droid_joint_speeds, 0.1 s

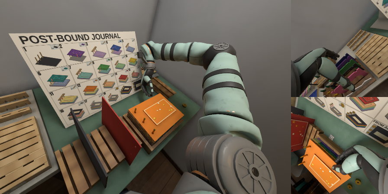R joints 122 87 -122 83 -85 131 151, 416 -371 100, -94 30 -16, 22 18 -96, 8, tips 15 30 104, 18 52 105, 4 50 105. L joints 92 105 -31 134 132 -105 93, 431 270 233, 0 0 -100, -100 0 0, 81, tips 13 10 103, 18 -89 104, 3 -90 105. Torso joints 110. Base. Head -44 32. Camera 224 -63 410, 41 -59 -69, -66 -72 22

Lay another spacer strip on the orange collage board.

[0.01, 0.05, 0.05, -0.05, 0.02, -0.06, -0.02, 0.84, 0.000, 0.000, 0.000, 0.000, 0.000, 0.000, 0.000, 0.000, 0.000, 0.00, -0.01, 0.00, 0.00, 0.00, -0.01, 0.00, 0.00, 0.000, 0.000, 0.000, 0.000, 0.000, 0.000, 0.000, 0.000, 0.000, 0.000, 0.000, 0.000, 0.00, 0.00, 0.00]
